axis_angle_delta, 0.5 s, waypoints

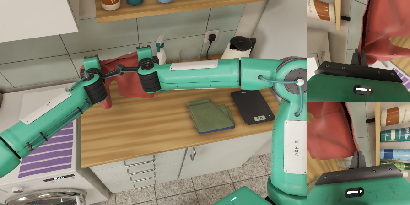R 721 -1 1308, 93 -7 -37, 36 -3 93, 3. L 731 177 1304, 92 -7 -38, -38 2 -93, 4. Base. Camera 118 116 1871, 54 -14 -83, -28 -96 -2

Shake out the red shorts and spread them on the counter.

right position: 0.0 0.0 0.0; rotation: -0.86 -0.35 -0.37 0.1; gripper: 0.0
left position: 0.0 0.0 0.0; gripper: 0.0
